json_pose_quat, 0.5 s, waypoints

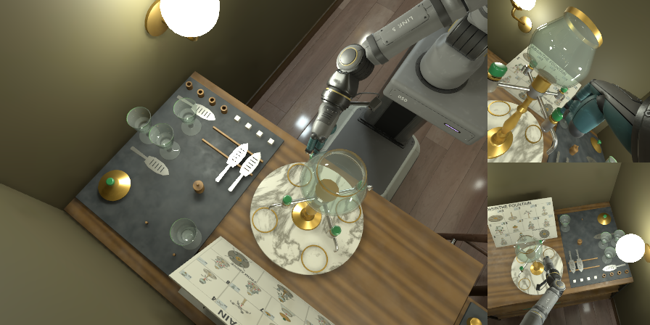R 529 -142 283, 41 14 -90, 91 -2 41, 0, tips 17 37 67, 14 41 105, 5 36 63. Base. Camera 868 -91 1044, -27 -21 -94, -61 80 0
{"arm": {"position": [0.529, -0.142, 0.283], "rotation": [0.097, 0.686, 0.693, 0.200], "gripper": 0.000, "thumb": [0.017, 0.037, 0.067], "index": [0.014, 0.041, 0.105], "middle": [0.005, 0.036, 0.063]}, "base": [0.000, 0.000, 0.000]}

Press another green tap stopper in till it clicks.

{"arm": {"position": [0.517, -0.158, 0.301], "rotation": [0.085, 0.684, 0.698, 0.195], "thumb": [0.018, 0.038, 0.067], "index": [0.014, 0.040, 0.105]}, "base": [-0.001, 0.000, 0.000]}
